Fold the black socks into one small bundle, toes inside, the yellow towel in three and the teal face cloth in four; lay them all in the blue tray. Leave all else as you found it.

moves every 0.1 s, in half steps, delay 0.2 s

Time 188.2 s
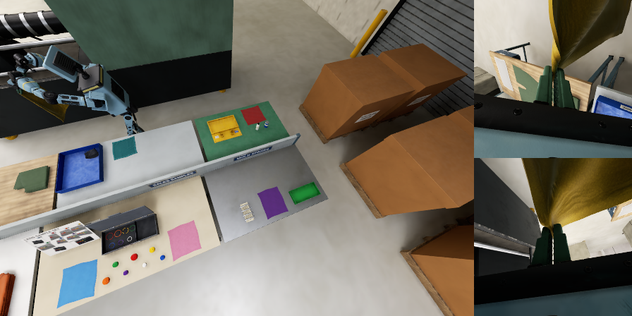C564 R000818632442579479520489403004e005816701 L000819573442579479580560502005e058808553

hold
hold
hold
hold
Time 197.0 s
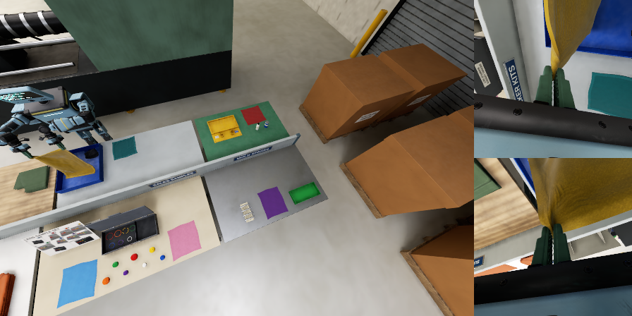C564 R039856413516589457598492521004e000835448 L101857437517589457494545589005e145825512

R486564538513500503500 L487564540511500504500
R494568512511500504500 L496568511509500504500
R505572485507500505500 L507570484509500504500
R514570462505500503500 L514570462507500503500
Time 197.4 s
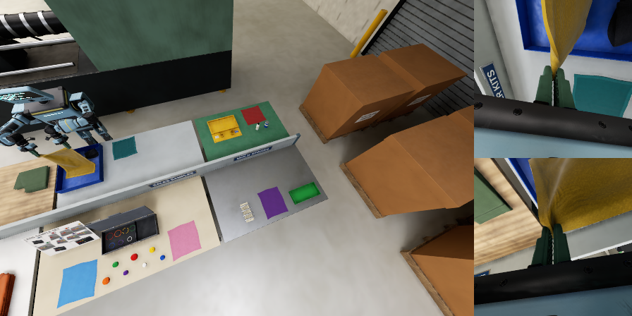C564 R035870423514593465598493520004e000841449 L097871446514592464493537593005e149831513

R519564450504500501500 L519566448
R522558444 L520558442
R523556439 L521554440500500500500
R523554437 L523554437
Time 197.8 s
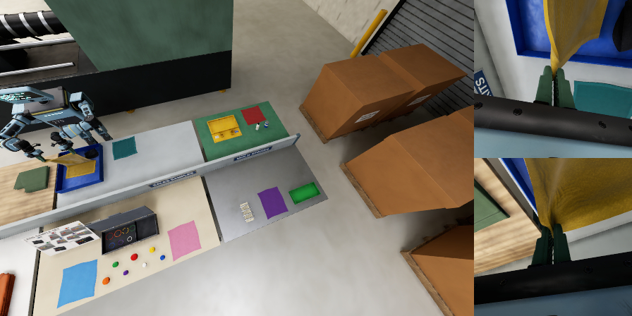C564 R038885414512594469598494519004e000848448 L100886438512594468492533594005e148839511

R523554437 L523556437
R525556437 L523554437
R525554437 L522554435
R525554437 L522554435
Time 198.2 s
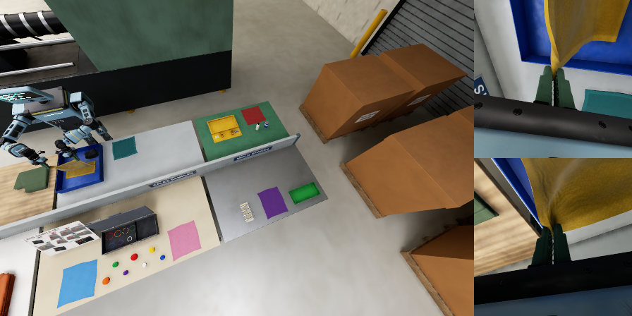C564 R043898401511594469598495519004e000853447 L106898424512594469492533594005e142846506

R523554439 L521554440
R516554455498500498500 L516554455498500500500
R509554477496500499500 L509554477
R497554513494500499500 L496554511495498497500
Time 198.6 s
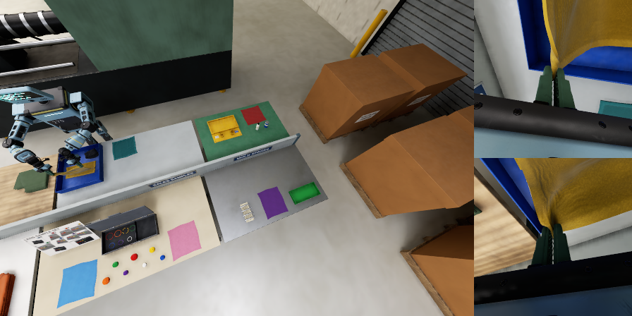C564 R048910388512594469598494520004e000858447 L110910411512594469492533594005e133852500

R485554542494500499500 L484554538495498495500
R476552557494502501500 L480552554495498495500
R477550563494502501500 L479550560497498495500
R478550565495502503500 L479548562499498494500
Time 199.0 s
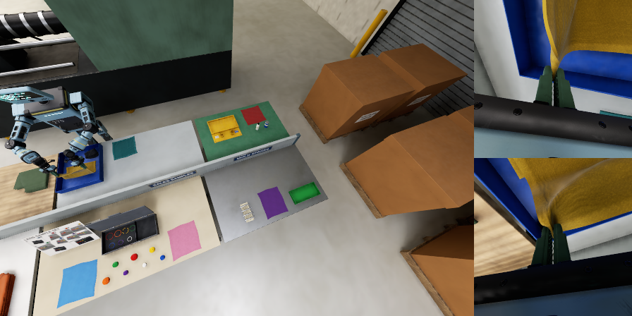C564 R047920390512593466598495520004e000864448 L109921414514593466492535593005e133858501

R477546561495502503500 L478546558499498494500
R482536547497502503500 L484534545499498494500
R489524531 L489524531
R493512514 L495512515
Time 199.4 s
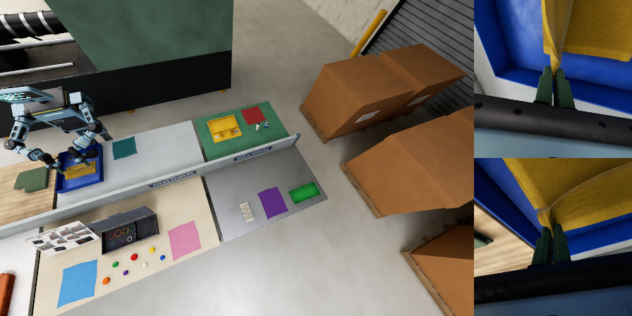C564 R042931404510592461598497518004e000869450 L104932427518592464492537592005e139863506

hold
L500500500
hold
hold
